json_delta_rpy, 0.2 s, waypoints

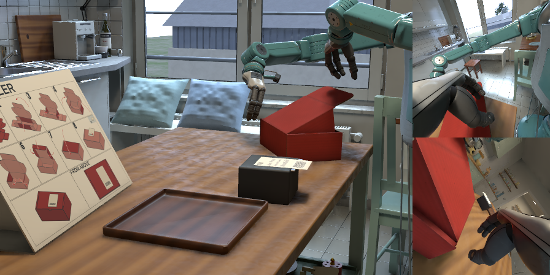R 639 -78 943, 26 20 -94, 9 97 23, 42, tips 15 18 124, 21 75 125, 4 76 125. L 398 34 1076, -44 -12 -89, -24 97 -1, 43, tips 15 -18 124, 21 -76 126, 4 -76 125. Base. Camera 1079 1603 1253, -18 -96 -21, -98 18 0

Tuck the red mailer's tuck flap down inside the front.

{"right": {"position": {"x": -0.2, "y": 0.1, "z": 0.0}, "thumb": {"thumb_x": 0.1, "thumb_y": 0.0, "thumb_z": 0.0}, "index": {"index_x": -0.1, "index_y": 0.9, "index_z": -0.1}, "middle": {"middle_x": 0.0, "middle_y": 0.2, "middle_z": 0.1}}, "left": {"position": {"x": -22.0, "y": -5.3, "z": 4.2}, "rotation": {"roll": -2.0, "pitch": 8.0, "yaw": 1.9}, "grip": 0.46, "thumb": {"thumb_x": 0.1, "thumb_y": -0.3, "thumb_z": 0.1}, "index": {"index_x": 0.3, "index_y": 0.2, "index_z": -0.3}, "middle": {"middle_x": 0.0, "middle_y": -0.2, "middle_z": 0.1}}, "base": {"forward": 0.0, "left": 0.1, "turn_left": 0.0}}
